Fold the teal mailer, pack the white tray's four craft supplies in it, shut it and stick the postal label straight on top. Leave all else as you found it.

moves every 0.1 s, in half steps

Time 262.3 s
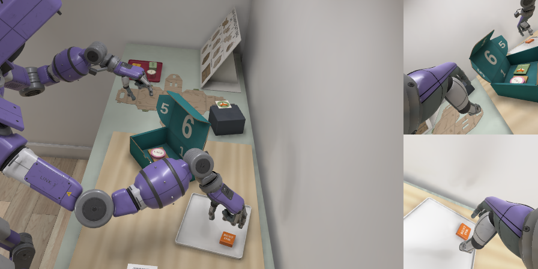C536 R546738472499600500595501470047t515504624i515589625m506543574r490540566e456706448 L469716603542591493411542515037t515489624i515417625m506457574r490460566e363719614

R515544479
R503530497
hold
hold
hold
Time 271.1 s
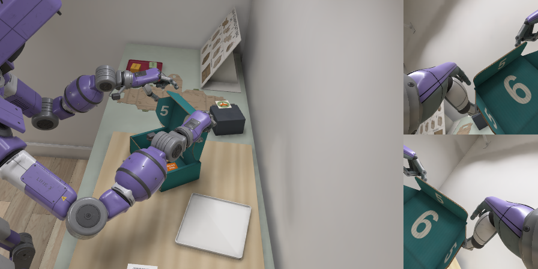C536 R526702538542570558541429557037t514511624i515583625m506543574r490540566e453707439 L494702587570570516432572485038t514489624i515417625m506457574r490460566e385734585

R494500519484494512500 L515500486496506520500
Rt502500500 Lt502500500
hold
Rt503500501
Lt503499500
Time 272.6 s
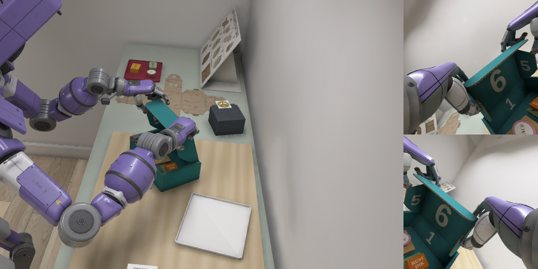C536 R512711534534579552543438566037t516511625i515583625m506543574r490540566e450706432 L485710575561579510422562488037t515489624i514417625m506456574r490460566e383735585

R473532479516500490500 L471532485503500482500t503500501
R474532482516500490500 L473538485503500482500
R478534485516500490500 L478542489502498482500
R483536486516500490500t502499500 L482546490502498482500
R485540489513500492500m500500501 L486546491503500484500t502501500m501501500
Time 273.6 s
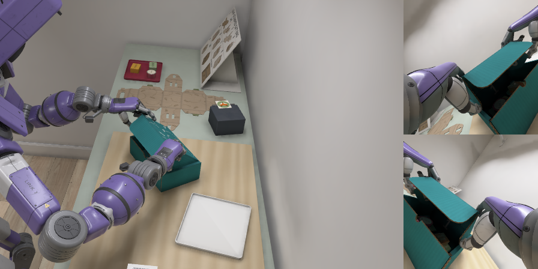C536 R503725526529578555536438570039t517510624i515585625m506543575r490540566e444701419 L475726571562578505422562495039t517490625i514414625m507457574r490460566e362741585

R492500491472488514500t499506500i501493500m500500498r500500499 L489496495497512530500t499500500i501504501
R493498496482492509500t499512499i501487499m501500497r500500497 L488476498498508518500
Rt500516498i501482498m501500497 L487458502500502508500i501504500
Rt500495500i500502500m500500501r500500502 L486448490500496508500i500501500e539482510
Rr500500503 L489450467498490514500i500499500
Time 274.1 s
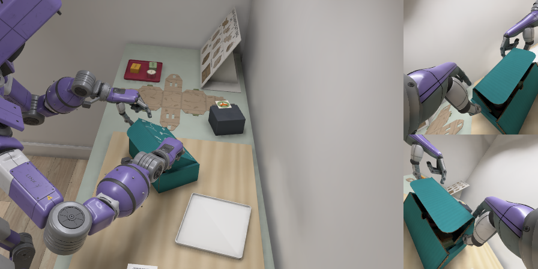C536 R502725525523585548536447577028t516518624i515579625m506543573r490540565e447695419 L471718569551586502414551496038t516490625i515418626m506456574r490460566e370736593

Rt500488501i500508501m500500502 L499462449496484520500
Rt499496500i500504500 L511476443494480525500
Ri500502500 L526486443494478527500e606460464
L539494447496480528500e600442483
Ri500499500 L546496452496480528500e594430487
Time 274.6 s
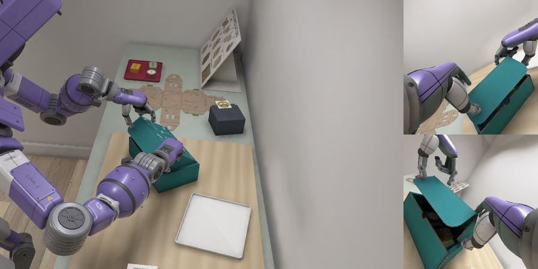C536 R502725525523585548536447577039t515511624i515586625m506543574r490540566e447695419 L476714556530595505407530479038t515490625i515417626m506456574r490460566e394728585

L549496450496480528500e590424480
Ri500498500 L549496450496478528500e583422476
Ri501497500 L545498455494480525500e572426472
L530498472495488515500e544452480
Ri501496500 L510500488498496506500
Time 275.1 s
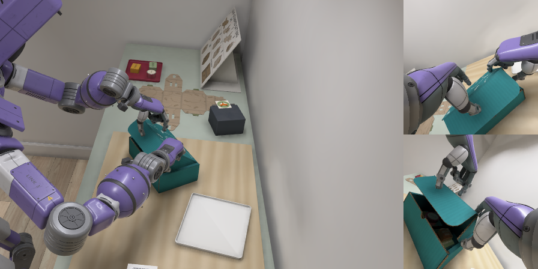C536 R502725525523585548536447577039t515511624i515585625m506543574r490540566e447695419 L485713546510599504407510464038t515490625i515417626m506456574r490460566e413710579

hold
Ri500495500
hold
hold
Ri501495500 L501512498500502500500t500497500i500504500e496498513
L499526497500504500500e493496523
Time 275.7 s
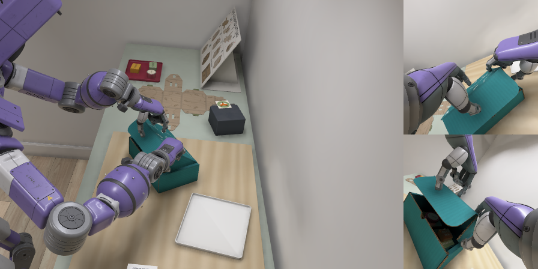C536 R502725525523585548536447577038t515511624i515584625m506543574r490540566e447695419 L485715545510599504407510465036t516488625i515420626m506456574r490460566e413710580

L500532500500504500500t500496500i500504500e490498524
L504526501501502498500t500497500i500503500e492500520
Ri500495500 L502520501504500489500t499500500i500501500e487502523
L496516499507500477500t500494499i501507499m500500499r500500499e480512525
L492516498509500469500i500507499m500500498r500500498e472522523
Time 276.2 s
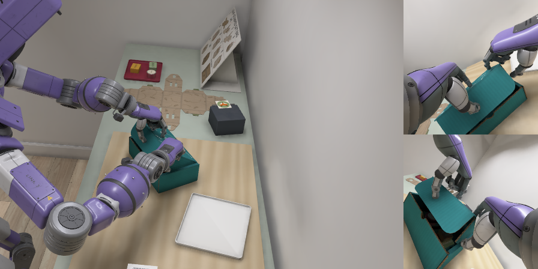C536 R502726525523585548536447577036t515511624i515580625m506543574r490540566e447695419 L485720546520598507408521467030t515485624i516424625m506456574r490460565e410710586

L492518498511500470500t500492499i500508499m500500497r500500497
Ri500500501 L495516496512500468500i500508499
R503498497i500502500 L497518497512500468500t501494500m500500498
R509484486i500503500 L496516499513500466500t501494500i500507499m500500498r500499498
R517468472i500503500 L494518498513500466500i501507499m500500497
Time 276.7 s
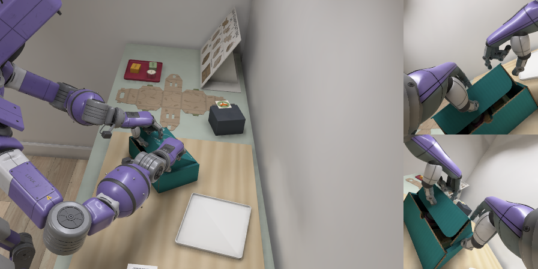C536 R503723524523585548536447577036t515511624i515581626m506543574r490540566e447694419 L485723545546587517418549470022t514479624i515429625m506456570r490459562e403717589

R524456455499500502500i500502500 L493524496509500469500t502494499i501507499m500500497r500499497
R528460444497498503500 L492526493508500475500t501496500i500505500
R542470433492498504500 L490526493t502498500i500503500
R554484429488496505500 L492524493t502500500i500502500m500500501e489508501
R560492427486494506500 L495516494498500508500t501501500i500502499r500501502
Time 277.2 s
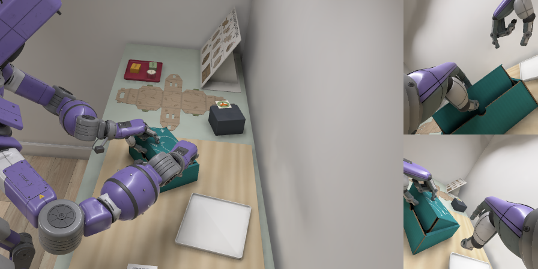C536 R513716508519588543535453581037t515511624i515583626m506543574r490540566e445689415 L483728544558579521426561473022t515480624i515429626m506456568r490458560e397722590

R557494432487494507500 L497510497495500517500m500500502
R536498457492496504500 L499506497493500521500i500502500m500500503r500501503
R516498482496498501500 L499504497492500520500t500499500
L499506497492500520500m500500502r500500502
L498508499493500523500m500500502
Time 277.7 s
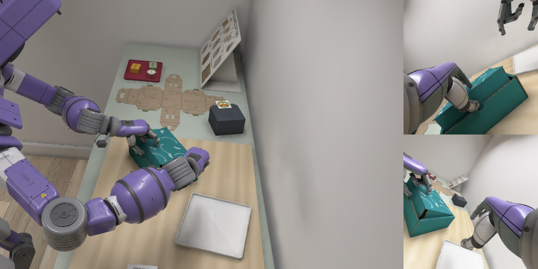C536 R519715500516591539534458584037t515511624i515583626m506543574r490540566e447688417 L481730543543589515416546470024t515480624i515427626m506456571r490460563e399721589

L497510497493500523500t500501500i501498500m500500502r500500503
L497512497493500523500t500502500i501496499m500500502
L499512497492500519500m500500502e511492497
Re501494498 Li500498500m500500502
Lt500501500
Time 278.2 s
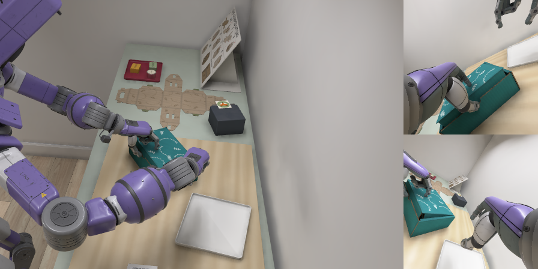C536 R519716500516591539534458584037t515511624i515583626m506543574r490540566e447688416 L480732543530595511411532468028t515482624i515422625m506457574r490460566e402719587

hold
hold
R502502501 L501506498498500508500i500501500
R504502499 L501514496496500513500
L501520496496500511500i500502500
L501524496498500508500
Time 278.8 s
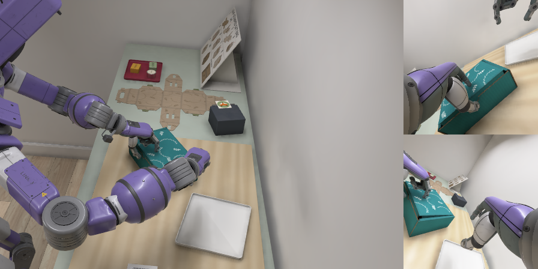C536 R520716500516591539534458584037t515511624i515583626m506543574r490540566e447688417 L480734542525596509409526467028t515482624i515422625m506457574r490460566e402719586

L501520498i501503500
L501514498
R500502500 Li501504500
R500502500
hold
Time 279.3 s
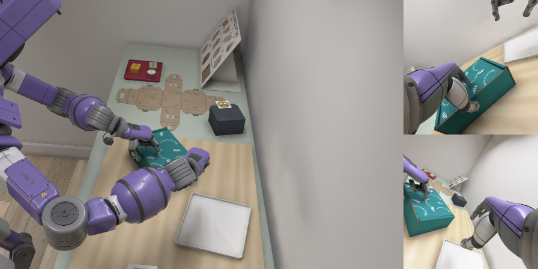C536 R519716500516591539534458584037t515511624i515583626m506543574r490540566e447688417 L480736542523597508409525467028t515483624i515422625m506457574r490460566e402720586

hold
Rt500499500i500501500m500500501 Li501505500
Rt500494501i502507501m499501512
Rt500486501i505515501m498509532
Rt501482499i505516499m499538546 Li502506500
Rt501484498i506514498m501559536
Ri504509498m502551516
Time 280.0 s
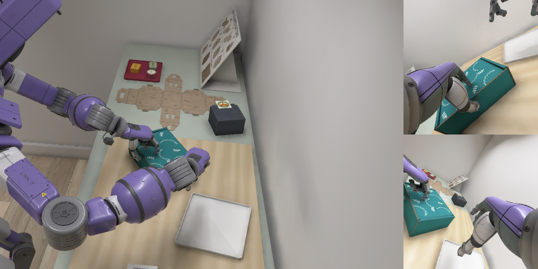C536 R519716500516591539534458584083t515492624i521601625m505579623r490540566e447688417 L480736542524597509409525466028t515483624i515422626m506457574r490460566e402720586

Rm502525501
Rm500509500 Li501506500
Rm500503500
Li501507499
R497502491493500502500t500509501i500495501m500493500 L500502500i501504499
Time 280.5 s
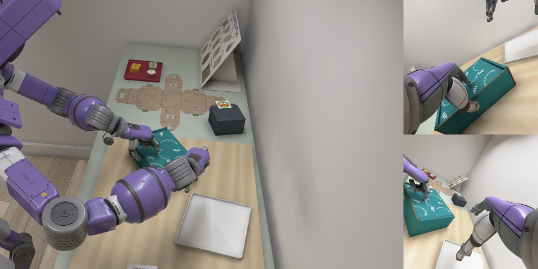C536 R519716500516591539534458584096t515488623i523606624m506606625r490540566e447688417 L480736542524597509409525466028t515483624i515423626m506457574r490460566e402720586

R487508475479498508500t500515501i500489501m500488500 L499492504t500493499i501509499m500500499r500500499
R481510461469498511500t500514501i500488501m500488500 L498482508499500504500t501483497i502518497m500500497r500500497
R478510456464498514500t499512500i500489500m500488500 L497474510t502473493i503525493
R478512456462498513500t500512500i500489500m500488500 L499472510499498502500t502478494i502521494m500500497r500500497
R480514458462498513500t500513500i501489500m500488500 L499474510499496502500t499513503i498486503m500500502r500500503
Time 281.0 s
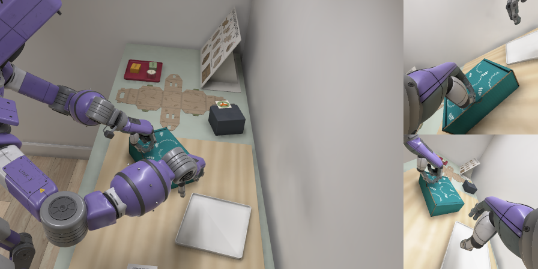C536 R514719489506599512536486592060t515511625i523586626m506585625r490540566e448683415 L480731544521597508409523466000t516459620i517447620m506457571r490460563e403718587

R480512456463498512500t500512500i501489500m500488500 L498476512
R478514456462498513500t500510500i500489500m500488500 L497478516499496504500t499517504i498483504r500500503
R478514456462498513500t500508500i500488500m500489500 L495482522498496506500m500500501
R478516457462500513500t500505499i499496499m500497499r500500499 L497484524496496505500e502486515
R480514458465500512500t500499500i500498500m500498500r500501500 L496488526497494503500
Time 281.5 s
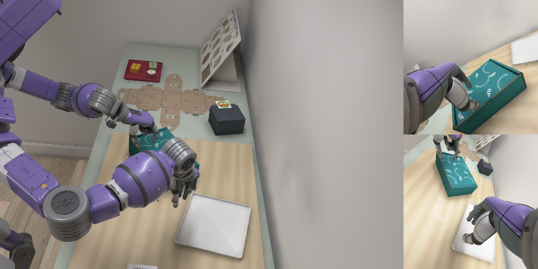C536 R508723476495598480534521592033t515524624i523572625m506571625r490540566e449680417 L479726549518598507409519462022t515479625i515428626m506457574r490460566e404716589

R478516457462498513500t500501500i500498500m500498500r500501500 L496488526499494504500
R480514458464498514500t501511498i500492499m500493499r500500498 L494488525498494506500
R478516457462498513500t500501500i500498500m500499500r500499500 L496486526498494506500
R478516456462498513500t500498500 L496488526498494506500
R478518456462498513500 L496488526498494506500
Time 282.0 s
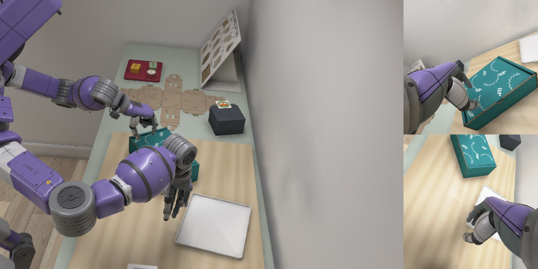C536 R502726464485585450529553580029t515525624i524569625m506569625r490540566e451679419 L477723555513599506411514457022t515479625i515427626m506457574r490460566e404714591

R478518456464498514500 L496488526498496506500
R478518456462498513500 L496486526496496505500
R478518456462498513500 L496486526496494505500
R478518457463498512500 L496488526499494504500
R476518455463498512500e506500508 L496488528499494504500
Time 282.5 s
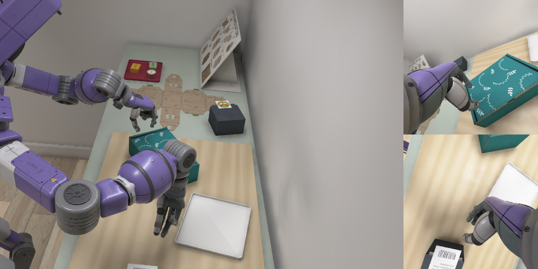C536 R496730452477562425520578559030t515524624i524569625m506569625r490540566e453680422 L476720562509600504412510453022t515479625i515427626m506457574r490460566e403712594

R476518455464498514500 L496488528498494506500
R478518456464498514500 L496486526498494506500
R479522454464498514500 L497486524498496506500
R481526452467498511500e501500503 L494486525496496505500
R485532453477500507500e499498497 L494488525496494505500
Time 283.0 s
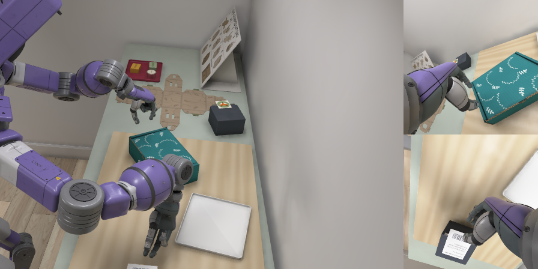C536 R491734439473535410510594533030t515524624i524569625m506569625r490540566e454681424 L475717568504600502414505449022t515479625i515427626m506457574r490460566e403710596

R490528464486500504500 L495490522
R495518482
R499506496
R500500500
hold
R500500487t500504500i500495500m500495500
